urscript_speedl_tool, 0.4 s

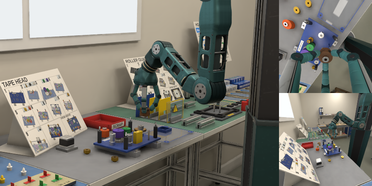R 31 393 1762, 0 100 1, 81 1 -59, 35, tips 0 -25 152, 23 13 152, -22 13 152. Base. Camera 1401, 0 19 98, 100 -3 0

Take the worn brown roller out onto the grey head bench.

speedl(in_tool([-0.068, -0.192, 0.056, 0.00, 0.01, -0.33]), a=5)
rq_move(220)
set_thumb([0.000, -0.005, 0.000])
set_index([0.005, 0.002, 0.002])
set_middle([-0.007, 0.005, 0.002])
set_base([0.000, 0.000, 0.000])
